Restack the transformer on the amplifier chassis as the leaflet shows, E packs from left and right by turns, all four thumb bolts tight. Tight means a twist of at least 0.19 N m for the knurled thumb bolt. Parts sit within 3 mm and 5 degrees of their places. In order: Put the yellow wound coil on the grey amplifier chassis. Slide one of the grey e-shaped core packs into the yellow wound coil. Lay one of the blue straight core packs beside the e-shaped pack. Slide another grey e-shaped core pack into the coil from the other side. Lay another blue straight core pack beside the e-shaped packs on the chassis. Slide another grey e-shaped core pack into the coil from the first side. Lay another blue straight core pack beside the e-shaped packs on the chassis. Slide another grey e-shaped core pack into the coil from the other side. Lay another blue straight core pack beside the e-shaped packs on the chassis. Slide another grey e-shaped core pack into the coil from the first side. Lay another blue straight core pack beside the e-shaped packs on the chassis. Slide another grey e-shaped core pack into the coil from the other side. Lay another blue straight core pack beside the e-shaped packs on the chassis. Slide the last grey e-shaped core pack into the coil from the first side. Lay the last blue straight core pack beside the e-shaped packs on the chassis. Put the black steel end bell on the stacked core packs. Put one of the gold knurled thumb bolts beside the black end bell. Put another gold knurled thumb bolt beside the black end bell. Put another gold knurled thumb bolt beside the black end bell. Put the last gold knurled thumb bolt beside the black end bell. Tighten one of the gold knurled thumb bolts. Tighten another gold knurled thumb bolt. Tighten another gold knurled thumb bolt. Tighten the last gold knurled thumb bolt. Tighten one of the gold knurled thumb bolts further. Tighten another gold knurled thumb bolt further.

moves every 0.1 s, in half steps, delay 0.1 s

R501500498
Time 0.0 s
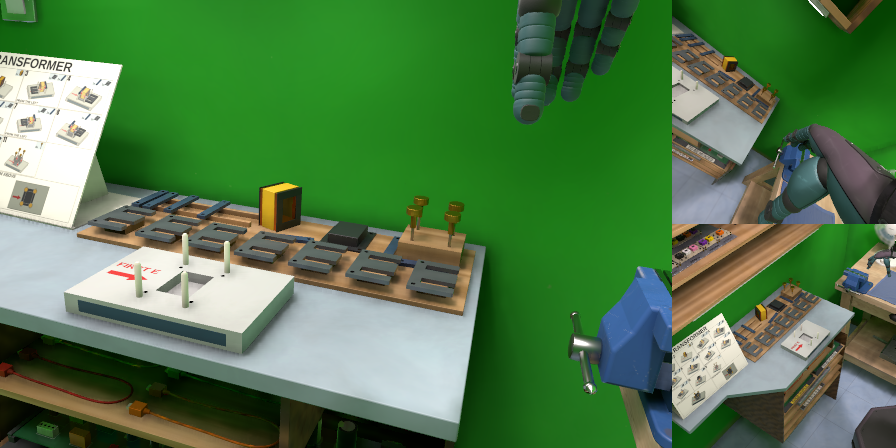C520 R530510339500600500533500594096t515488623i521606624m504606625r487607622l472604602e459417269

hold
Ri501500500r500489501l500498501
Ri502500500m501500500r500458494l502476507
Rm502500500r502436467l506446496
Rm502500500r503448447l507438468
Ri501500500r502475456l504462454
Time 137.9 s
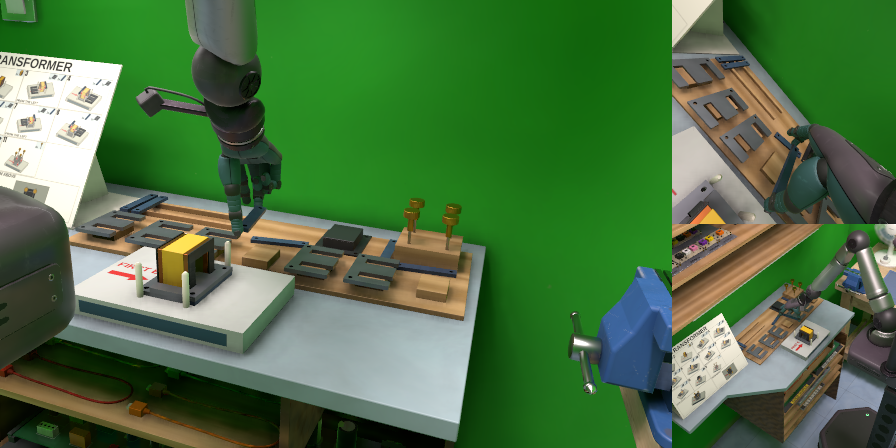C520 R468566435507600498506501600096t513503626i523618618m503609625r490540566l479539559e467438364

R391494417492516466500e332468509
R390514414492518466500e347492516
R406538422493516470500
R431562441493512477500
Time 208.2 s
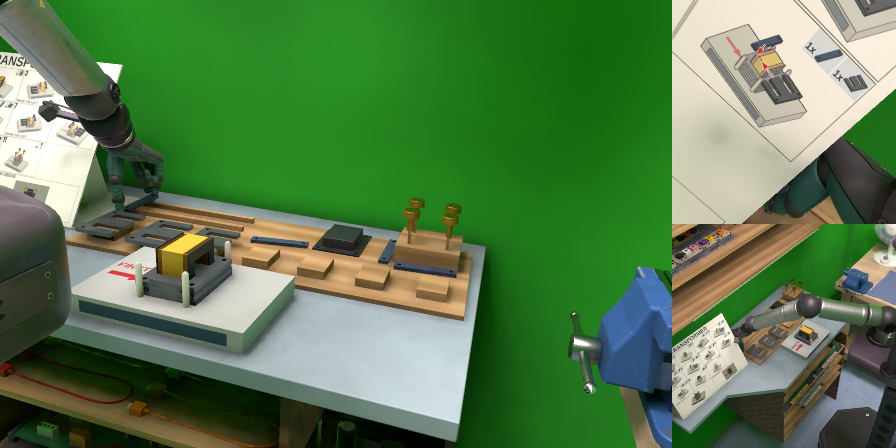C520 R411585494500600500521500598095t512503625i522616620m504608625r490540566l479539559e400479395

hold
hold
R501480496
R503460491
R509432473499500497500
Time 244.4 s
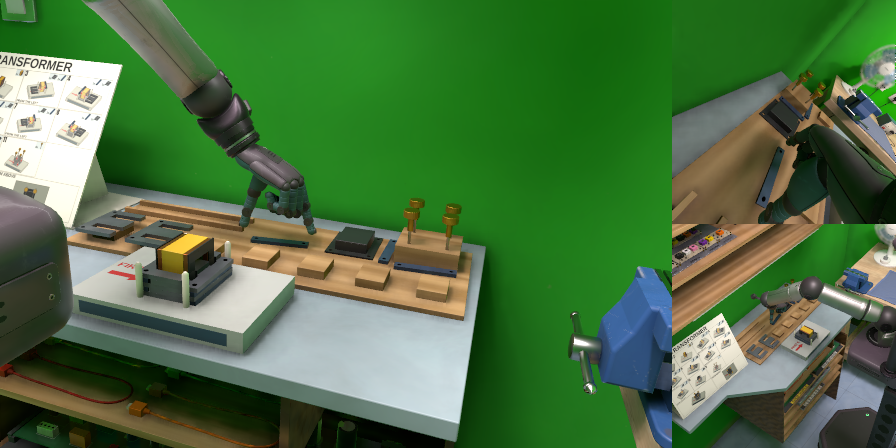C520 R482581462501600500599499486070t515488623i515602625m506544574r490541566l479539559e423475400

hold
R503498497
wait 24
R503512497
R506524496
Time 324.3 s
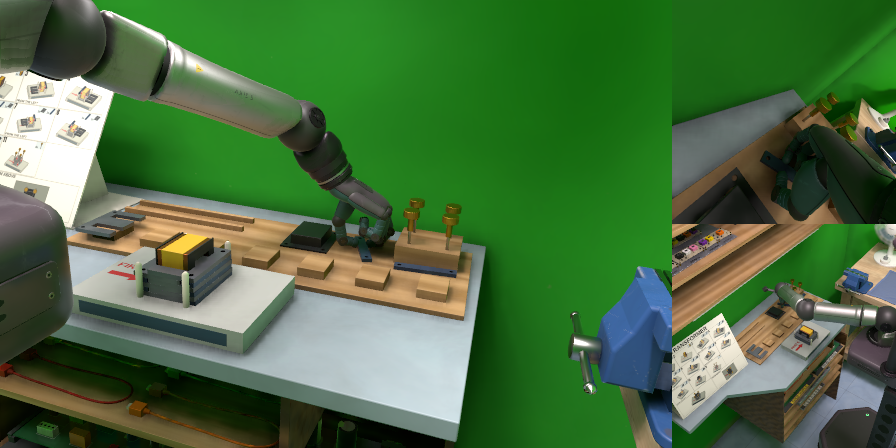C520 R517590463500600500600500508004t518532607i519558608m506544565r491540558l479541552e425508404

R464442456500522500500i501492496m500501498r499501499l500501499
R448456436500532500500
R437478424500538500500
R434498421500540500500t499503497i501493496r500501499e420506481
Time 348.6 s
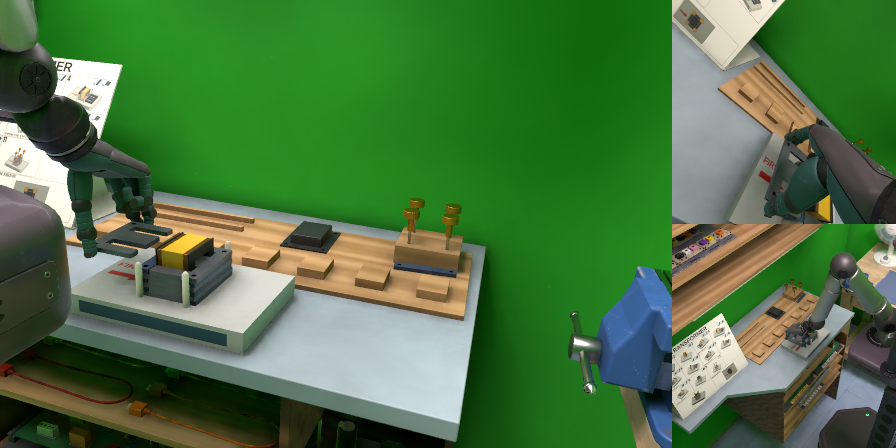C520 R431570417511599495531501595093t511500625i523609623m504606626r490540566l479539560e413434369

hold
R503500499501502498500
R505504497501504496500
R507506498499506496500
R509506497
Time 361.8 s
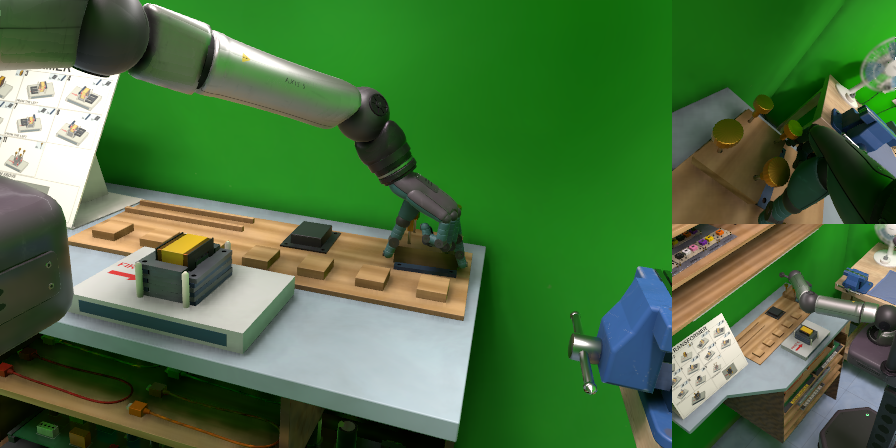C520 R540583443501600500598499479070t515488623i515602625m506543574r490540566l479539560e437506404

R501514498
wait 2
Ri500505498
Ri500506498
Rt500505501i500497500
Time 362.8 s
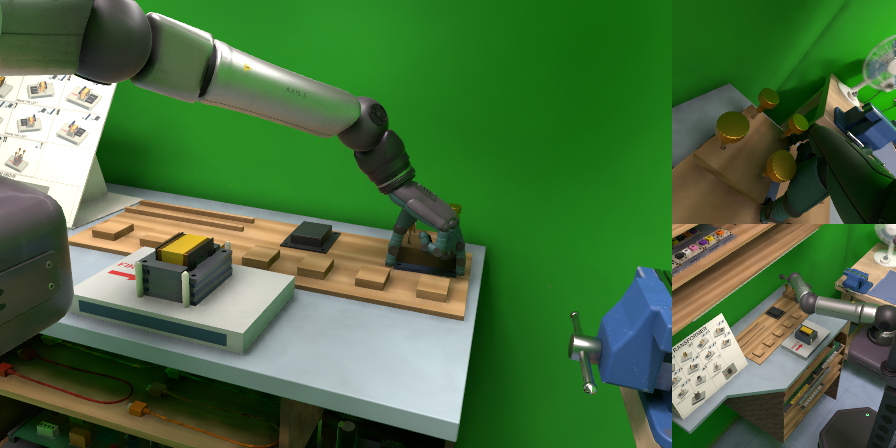C520 R540586443501600500598499479063t515494624i515600624m506543574r490540566l479539560e438508404

Rr500500497
R499500497t500508501i500491501m500500497l501500497
Rm500500497r500500497
Ri501493501m500500497r500500497l501501498
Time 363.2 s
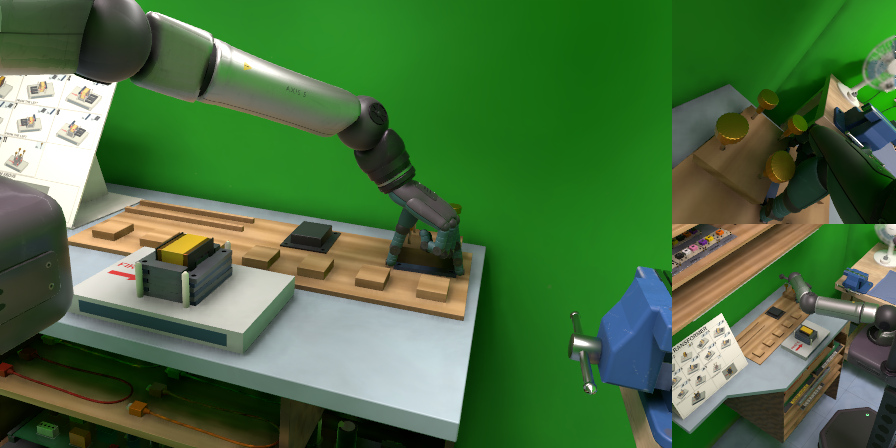C520 R540585443501600500598499479063t515493624i514598626m506544571r490540563l479539558e438508404

Rm500500497l500500498
hold
Rm500501498r500501498l500500498
R501500496500502500500
R508500494500504500500
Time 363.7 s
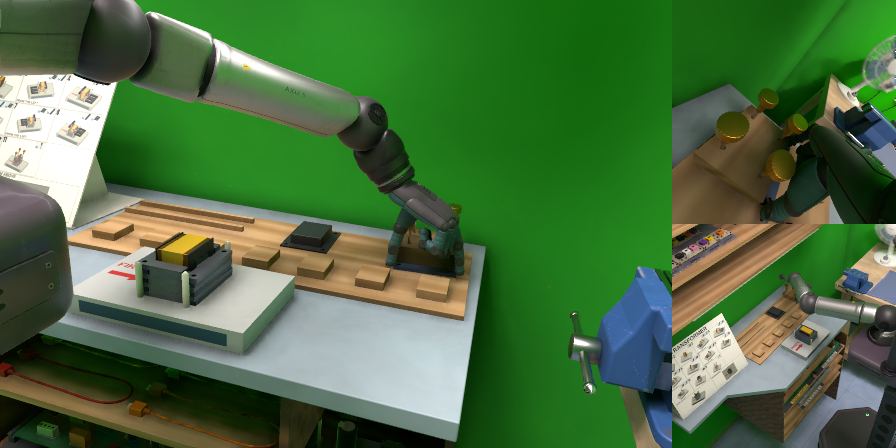C520 R540586443501600500598499479063t515494624i515599625m506544567r490540560l479540555e438508404

R516500491500508500500
R526502486499512502500
R532502481499516502500
R534500480500516500500
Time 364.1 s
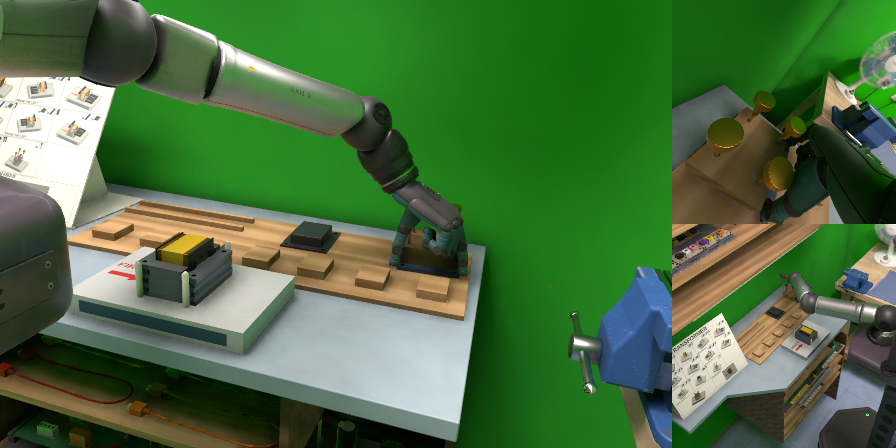C520 R542586442501600500597499475063t515493624i515598626m506545567r490541559l479540554e440509404

R534500480500516500500
R531500483500514500500
R524502485500512500500
R514502490
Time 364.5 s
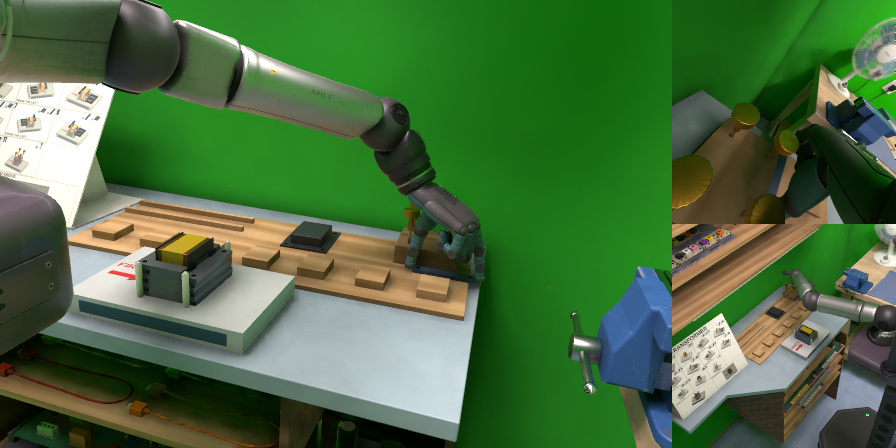C520 R548585439501600500594499466063t515493624i515598626m506545567r490541559l479540554e446510403

hold
hold
hold
Rt501508502i499494501l500501500
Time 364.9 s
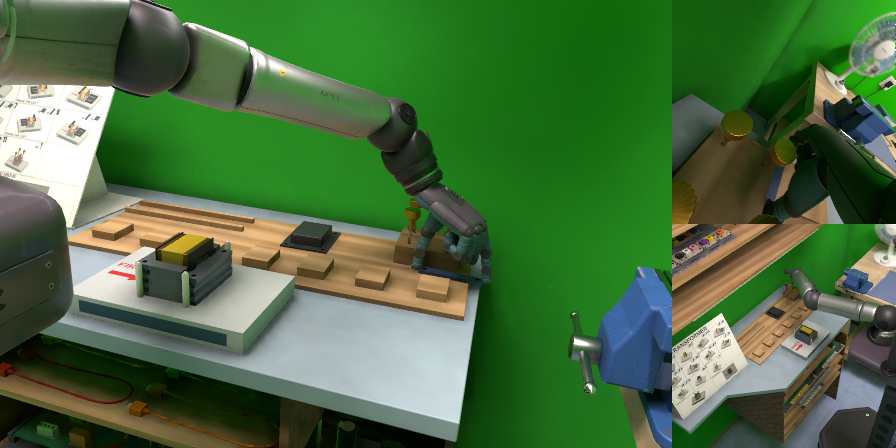C520 R549586438501600500593499463063t515493624i515598626m506545567r490541559l479540554e448510402

hold
Rt501504501i500497500
Rt500501500i501500500l500499500
Rt500498500i501502500
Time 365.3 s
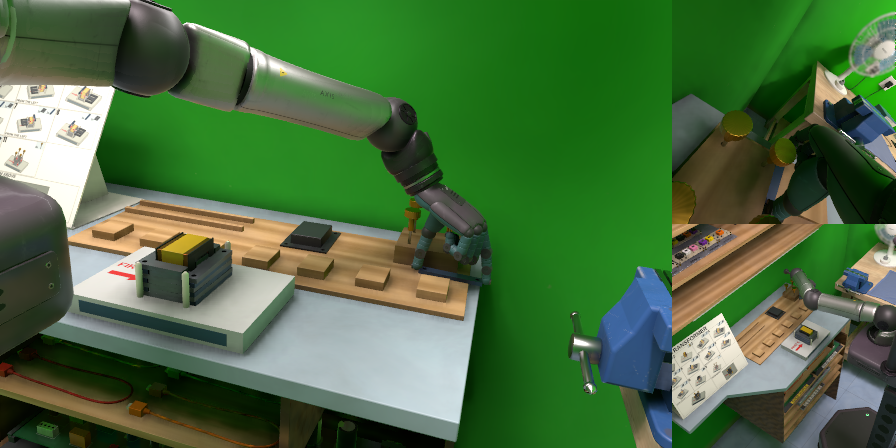C520 R549586438501600500593499463064t515493624i515598625m506545567r490541559l479541554e448510402

Rt500496500i501504500
Rt500494499i500506499m500500502r500500502l500500501
R501498498t500496499m500499505l501499502
Rt500499500l501498503
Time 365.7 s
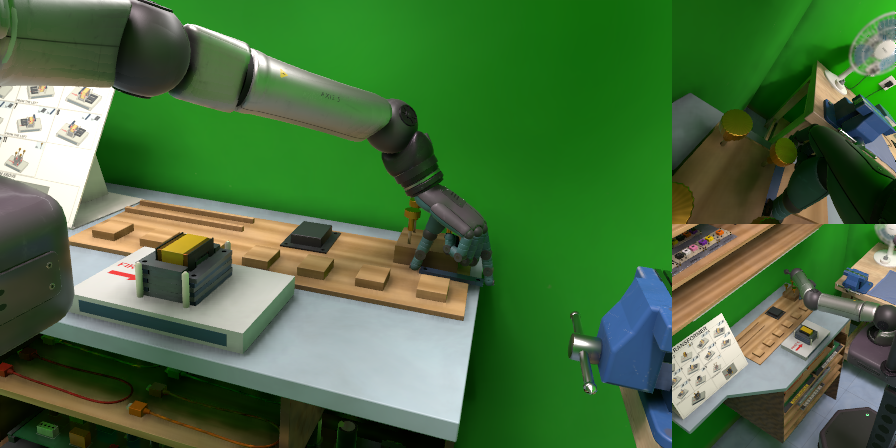C520 R550586438500600500593499463070t515488623i516603625m506545567r490541559l478540554e448511402

Rm500499505r500500502l501499503
Rm500500503l500500502
Rr499500502
Rm500500501r499500502l500500502
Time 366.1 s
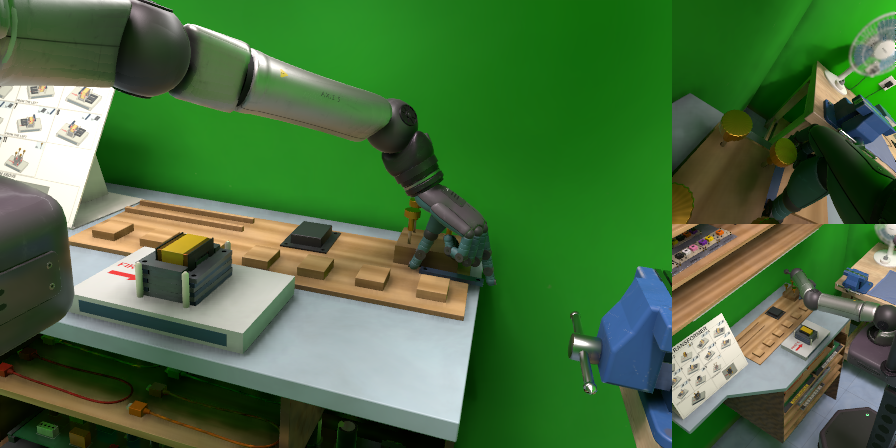C520 R550586438501600500593499463071t515487623i515604624m506543573r491541562l479539557e448511402

hold
Rr500500502
Rl500501501
R499486497t500514502i499488501r500499502
R501462498
R501452498500482500500t500513500i500488499e483472507
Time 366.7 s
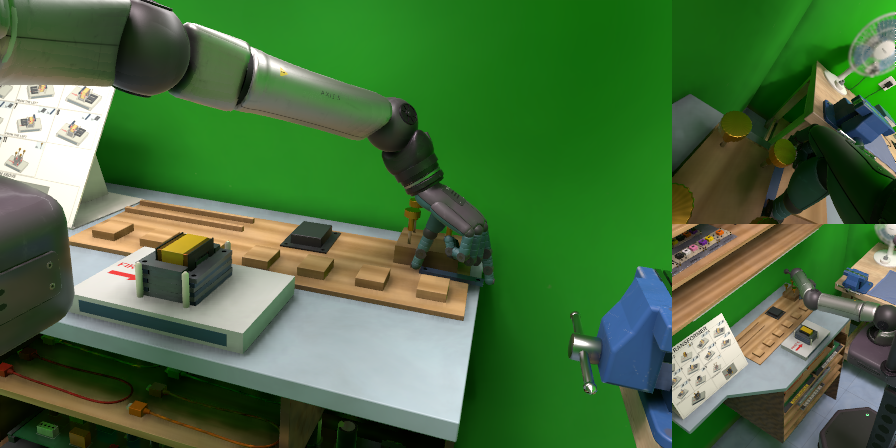C520 R550585438501600500593499463061t515494624i515597626m506543574r490540566l478539560e448510402

R503462497500452500500t500496500i500490490
R506480496500426500500i501488483
R509492492500414500500i501489484e518394496
R509498492500412500500t500498499i501490491e556368479
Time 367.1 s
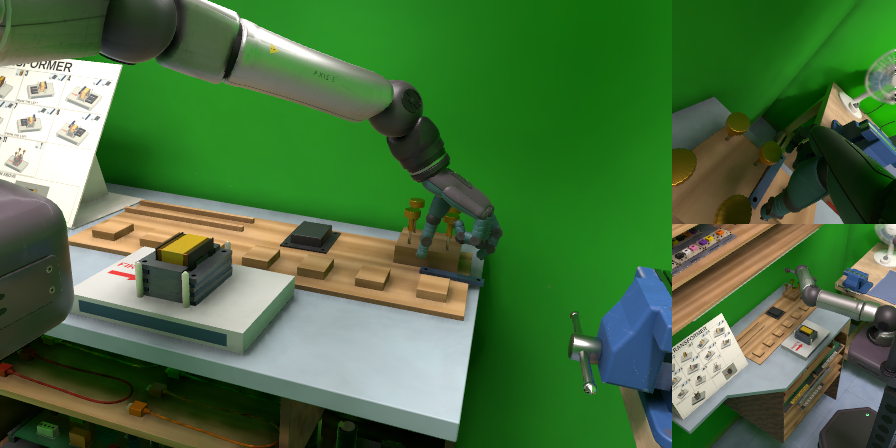C520 R550579438500600500600500493052t515494625i515580613m506543574r490540566l478539560e445502403

R509500492500414500500t500498500i501490498e598356455
R507500492500416500500t500505501i500498499r500500499
R508498494500418500500t500504500i500496500r501500500
R507496498501418498500t500510499i500497500
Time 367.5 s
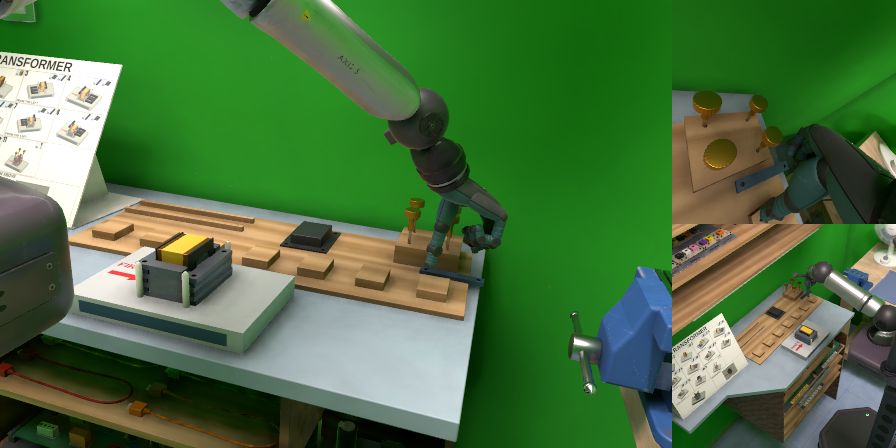C520 R552580437499600499590501544047t515495625i517572608m506543574r490540566l478539560e459478397

R509494499503418499500t500508497
R509494499503416499500t500508494
R509498497502418501500t500510489r499500500
R507516498502436501500t501513484
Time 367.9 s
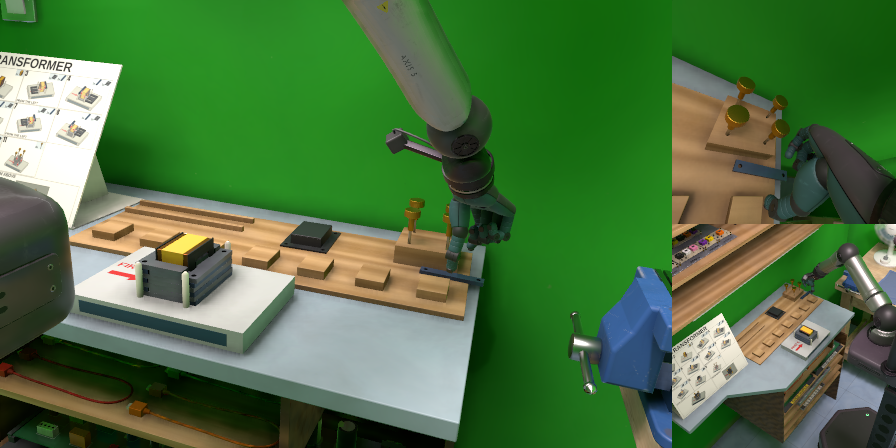C520 R553579437500600499557500582035t515506621i517568608m506543574r491540566l479539560e487466375

R503532497502460501500t501511487
R499532497t501509493
R497518497t501509498
Rt500505498i501494497m500500499r500500499l500500499
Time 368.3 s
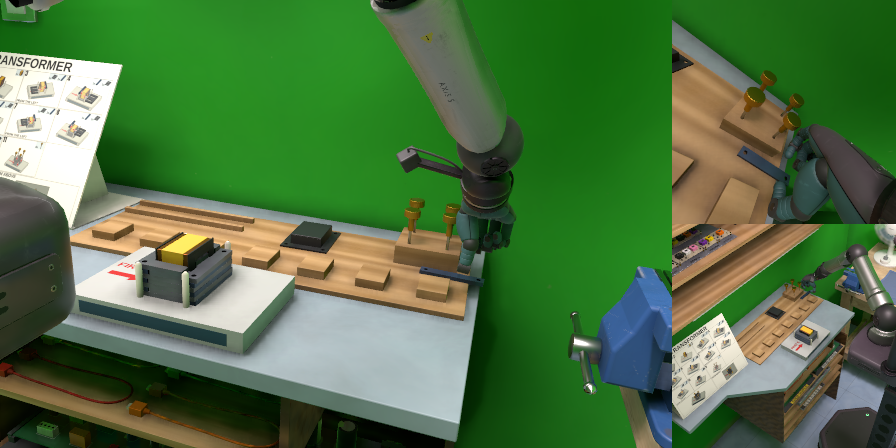C520 R554584437501600500537500593021t516520607i517568608m506543574r490540566l479539560e498472366

Rt500499500i500499500m500500501r500501500l501500500
Rt500501499i500498499m500501500
Rt501508498i501494498m500500498r500501498l500500498
Rt500501500i500501500m500501500r500499500l500499500
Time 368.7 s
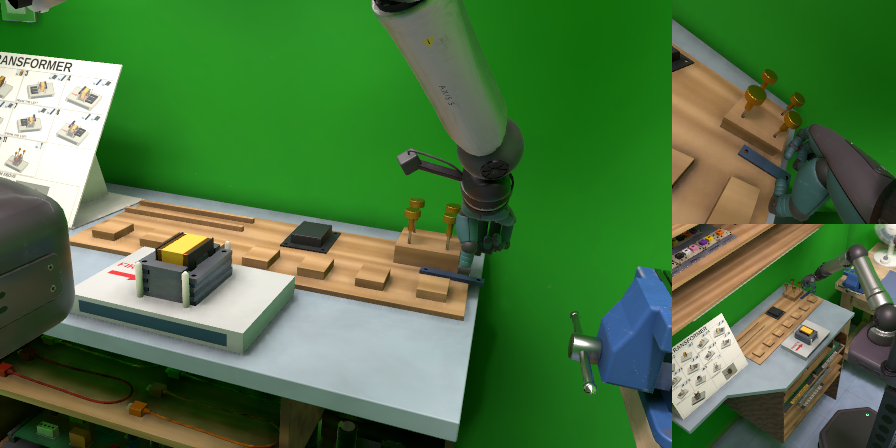C520 R554584437500600500537500593016t516524606i517566607m506544574r490541566l479539560e499473366

R499498497t500500501i499503501m500500501r500499500
Rt500498501r500500501l500500501
R499506497
R499520497499498502500
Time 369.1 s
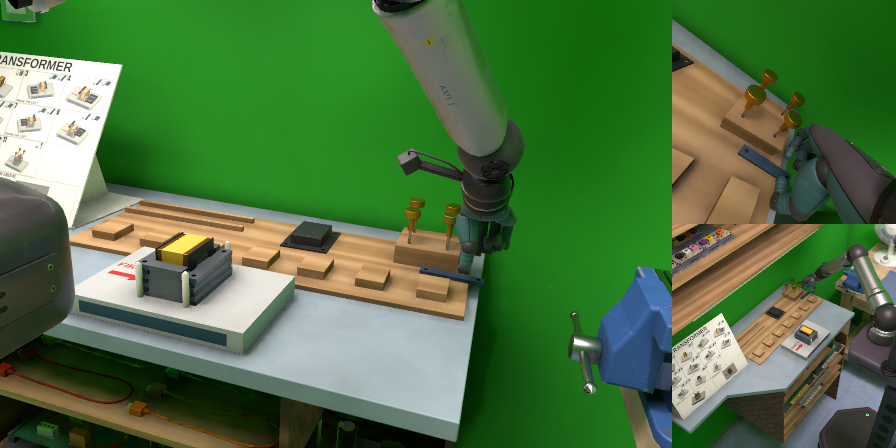C520 R554584437500600500537500593015t517526606i517567607m506544574r490540566l479539560e499473366

R497530497
R499530497
R499522497
hold
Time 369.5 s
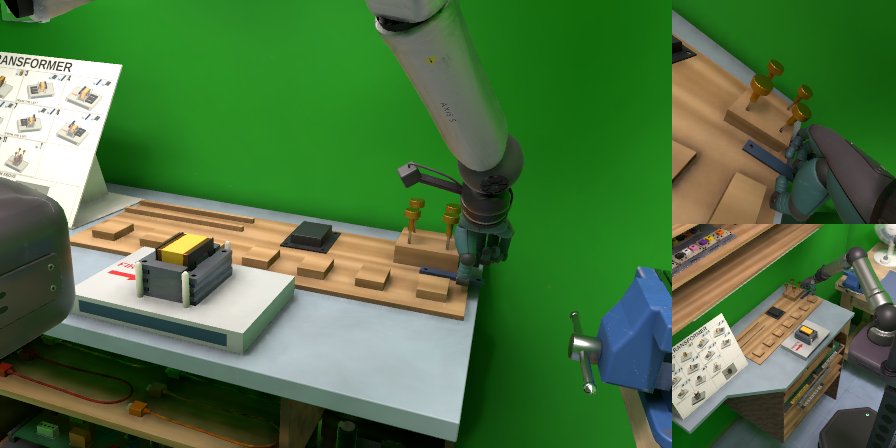C520 R554589436499600500536501593015t517526606i517568607m506544574r490540566l478539560e500476366

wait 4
R496498499
hold
hold
hold
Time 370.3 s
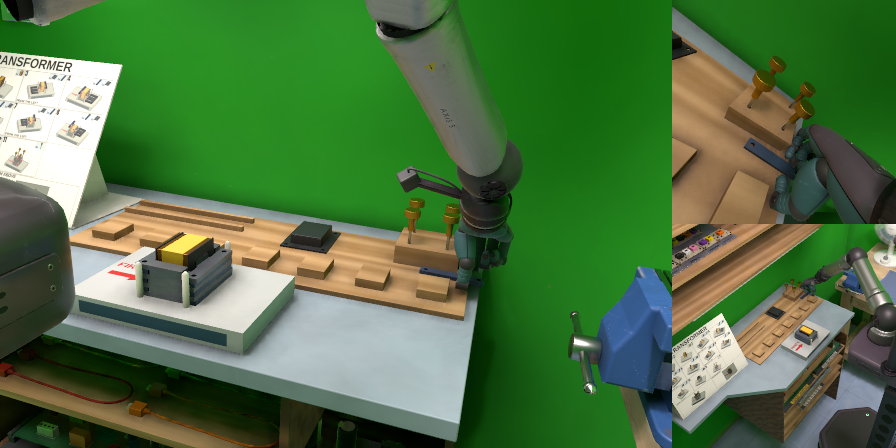C520 R554590436499600500536500593015t517526606i517568607m506544574r490540566l478539560e500477366

Rt501504500i501495500
hold
Rt501504500
Rt500503500i500495500
hold
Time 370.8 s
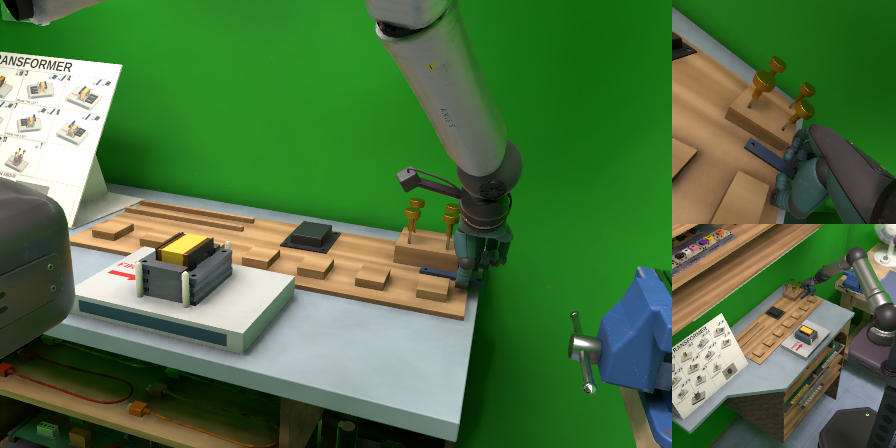C520 R554590436499600500536500593009t518530606i518563607m506544574r490540566l478539560e500477366

Rt500502500i500495500
Rt500502500i501495500
R498500499t500499500i500499500
Rt500501499i500498499m500500499r500500499l501500499
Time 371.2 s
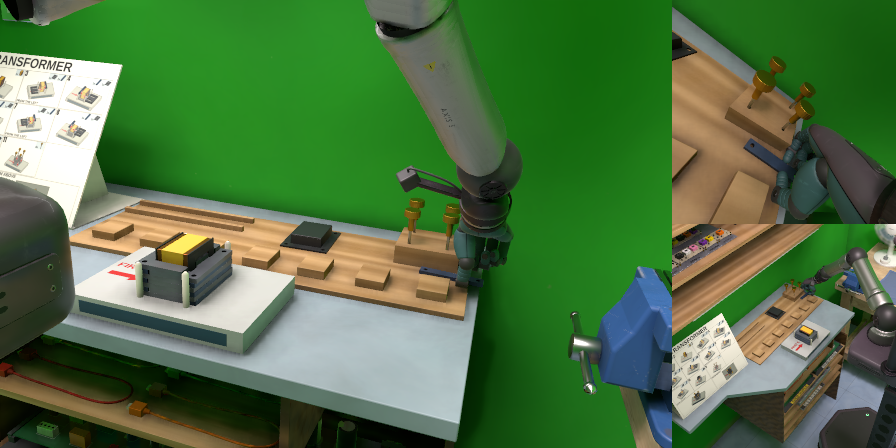C520 R554590436499600500536500593005t517532606i518559608m506544574r490540566l478539560e500477366

Rt501503498i501497497m500500497r500500497l501500497
hold
Rt500505498i501495497m500500497r500500497
R496500499t500505498i501493497m500500497r500500497l500500498
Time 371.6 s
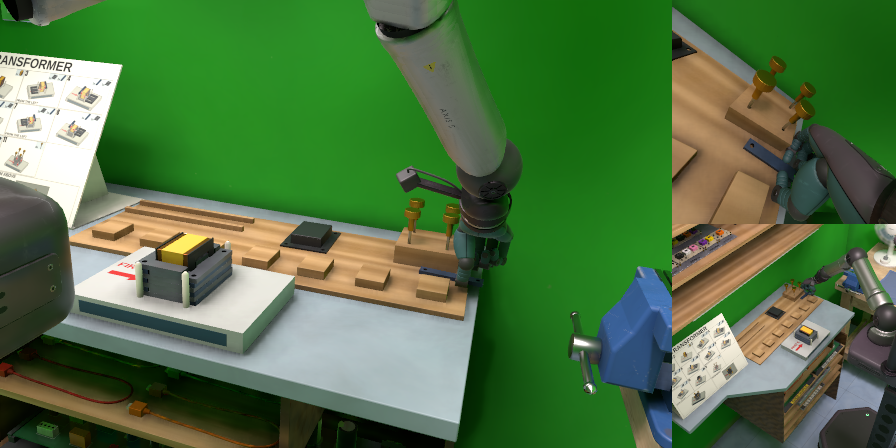C520 R554590436499600500536500593004t518532606i519559608m506544572r490540563l479539557e500478366

Rm500500497l501500498
R498502499m500500497r500500497l501501498
Rm500500497r500501497l501501498
hold
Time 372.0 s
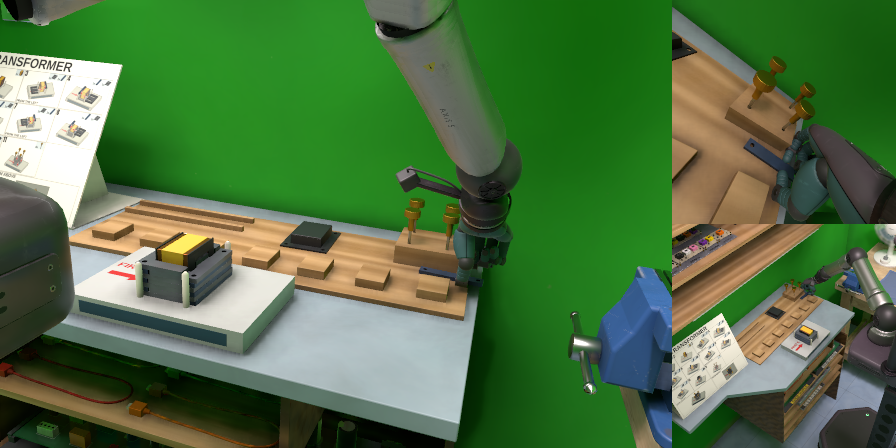C520 R554590436499600500536500593004t518533606i519559608m506544568r490540561l479540555e500477366

Rm500500497r500501497l500500498
hold
hold
R497482497m500501498r499501499l500501499
R497458497
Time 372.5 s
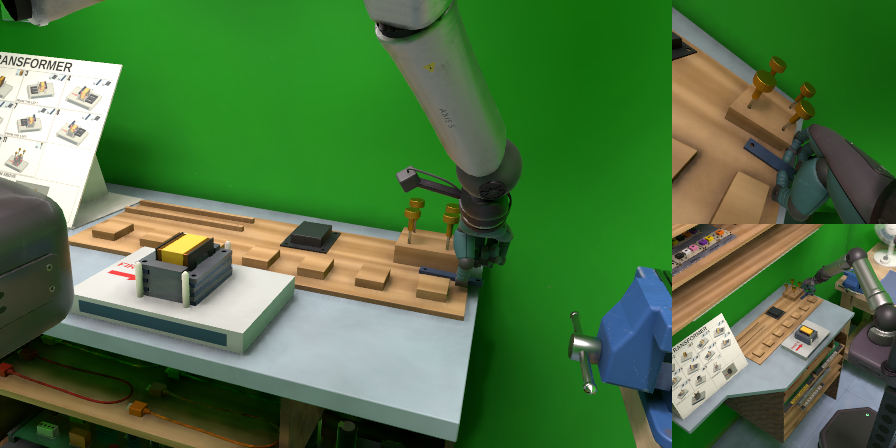C520 R554590436499600500536500593004t518533606i519559608m506544565r490541557l479540552e500478366

R498422499
R496398499501504498500r500501499l500501499
R483390494500518500500
R465400490500538500500
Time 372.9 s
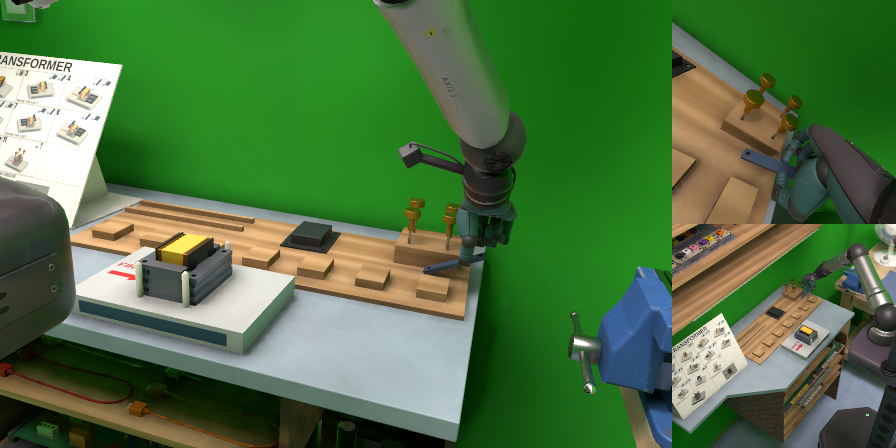C520 R554579436500600500536500593004t518533607i519559608m506545563r490542556l478541551e497469365

R446432486500558500500
R434464484498572499500
R430488481498580499500
R430496481498582499500e311506624
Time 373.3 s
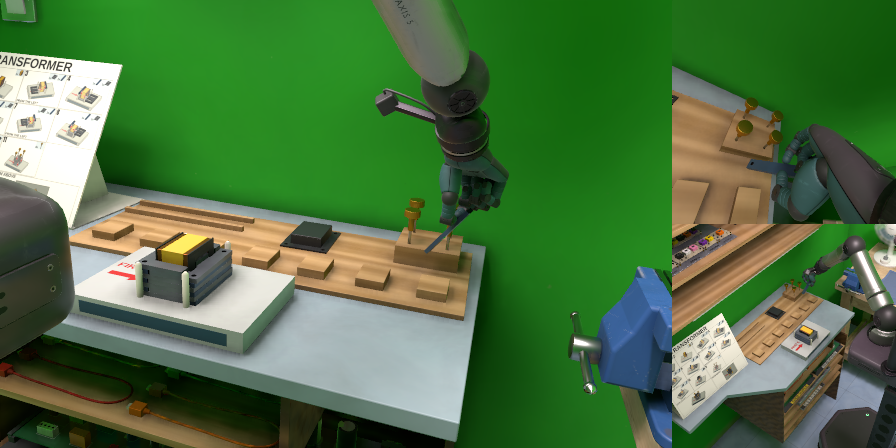C520 R546566434499600500563500578004t518533607i519559608m506545563r490543556l478542551e482453371

R432498481500582500500e292542624
R432496481501582498500e280582616
R432494483499582497500e282614596
R432494483499584497500
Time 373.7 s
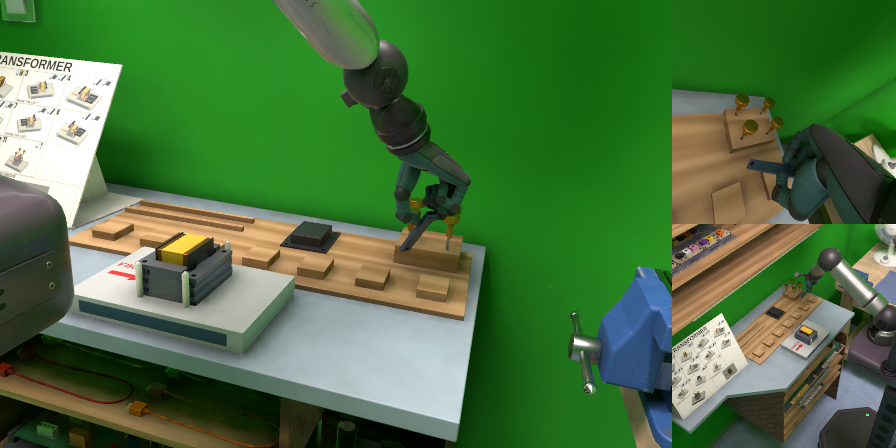C520 R533567431498600500592502538004t518533607i519559608m506545563r490543556l478542551e448457391

R434508484499582497500
R436532483499580497500
R451566488499560497500
R471592492498536499500
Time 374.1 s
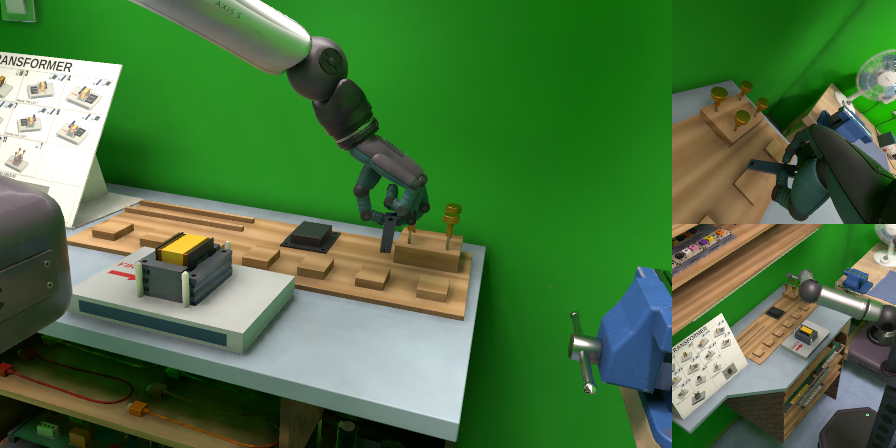C520 R521568428499600501599501489004t518533607i519559608m506545563r490543556l478542551e418479401

R489592494498516499500
R497576495
R499548496
R499528496
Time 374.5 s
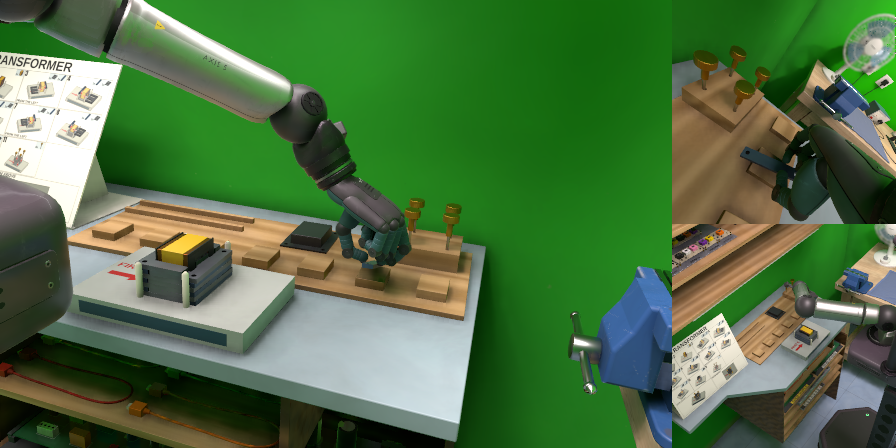C520 R518583428500600500596500472004t518533607i519559608m506545563r490543556l478542551e415495403

R501512498
hold
hold
R501498498
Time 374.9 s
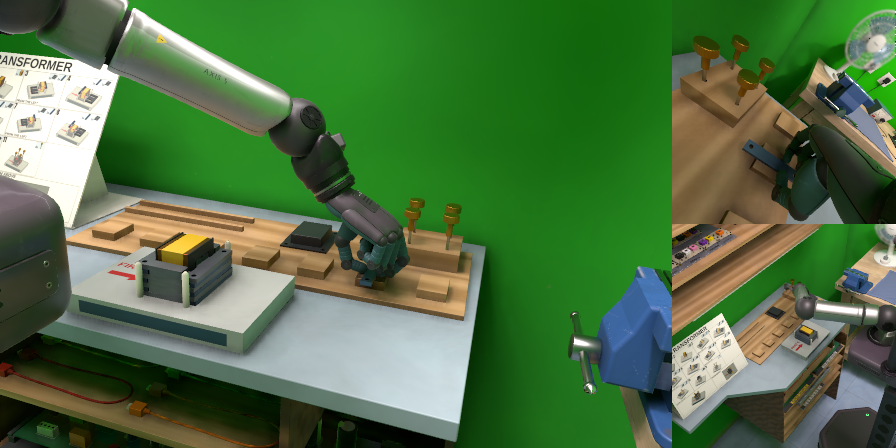C520 R518586427501600500596500472004t518533606i519559608m506545563r490543556l478542551e415497403

hold
hold
hold
R501500496t500504498i500495498
Rt500501499i500499499
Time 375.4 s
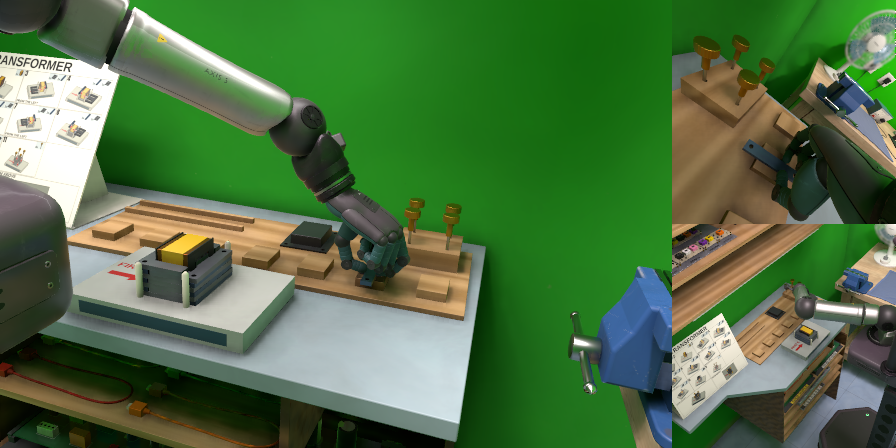C520 R518586428500600500596500472004t518533607i519559608m506545563r490543556l478542551e415497403

Rt500499500i500501500
Rt500496500i500504500
Rt500494500i500507500m500500501
Rt499493501i499508500m500499505r500497503l500499501
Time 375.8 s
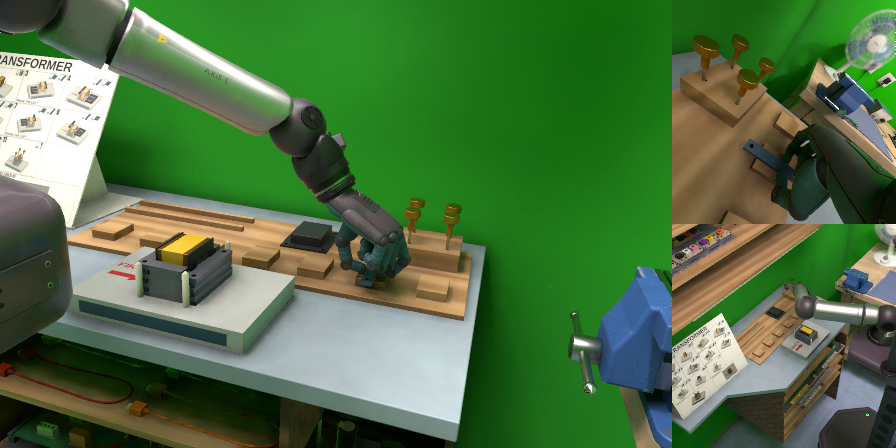C520 R518586427500600500596500472008t518530606i518562608m506545563r490543556l478542551e415497403

Rt499496500m500500506r500498506l501498505
Rm500500506r500499505l500498504
Rm500500506r500500503l501498506
Rt500501500m500499505r500500502
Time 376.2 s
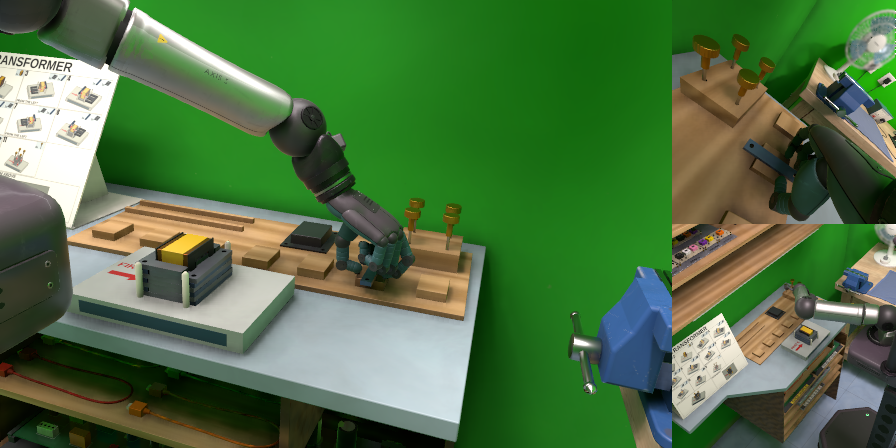C520 R518586427500600500596500472016t517525607i517568608m506544569r490541561l478540555e415497403

Rr500500502l501499504
Rr500500502
Rm500500501r500500502
Rr500500502
Rr500500502
hold
R503500499
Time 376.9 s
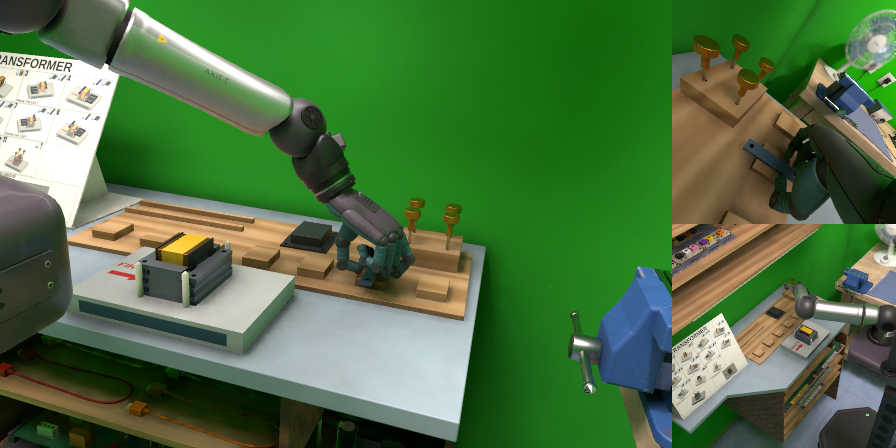C520 R518586427500600500596500472015t517526607i517568608m506543574r490540566l479539560e415497403

R503500497
hold
R503498497
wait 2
R501498498500498500500
R501488498500490500500
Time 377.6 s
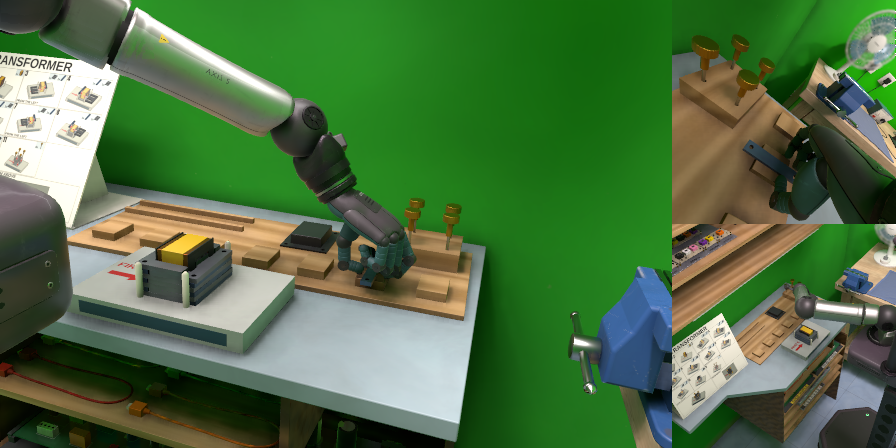C520 R518586427500600500596500472015t517526607i517568608m506543574r490540566l479539560e416497403

R499476497500480500500
R500474500500456500500
R502478501502432501500
R502486501500420500500
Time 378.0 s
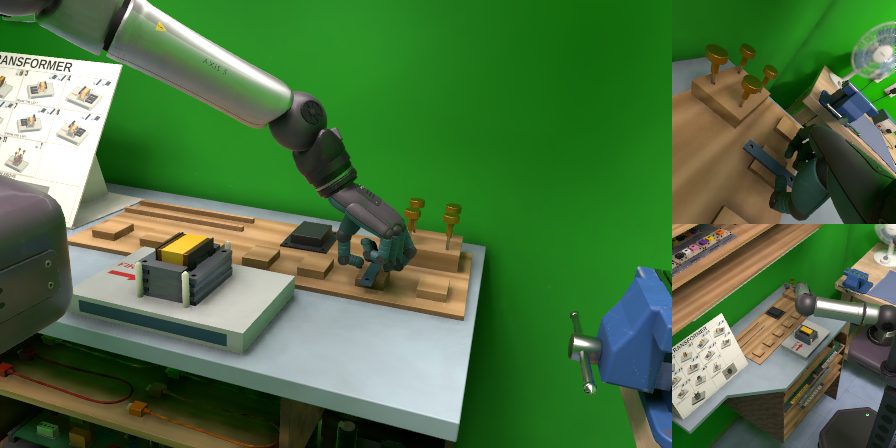C520 R518583428500600500599500484015t517526607i517568608m506543574r490540566l479539560e416490403

R503486499500418500500
R500486500500418500500
R503482505500420500500
R502480507503420499500e707412380
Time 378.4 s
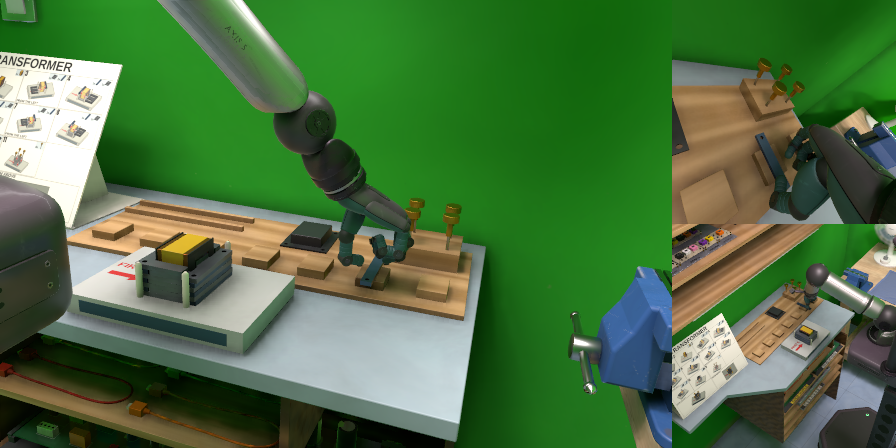C520 R518582428499600499594501533015t517526607i517568608m506543574r490540566l479539560e441462395

R501480509502418501500
R499482508502414501500
R500482506502412501500
R501484503502414501500
